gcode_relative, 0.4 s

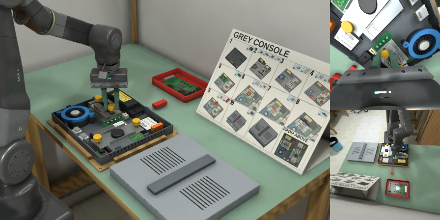R 441 22 56, 0 0 -100, -71 71 0, 23. Base. Camera -286 -892 734, 63 58 -52, 68 -73 0

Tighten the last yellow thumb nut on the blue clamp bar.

G91 G1 X0.3 Y0.0 Z-0.1 A0.0 B0.0 C-13.2 S38.3
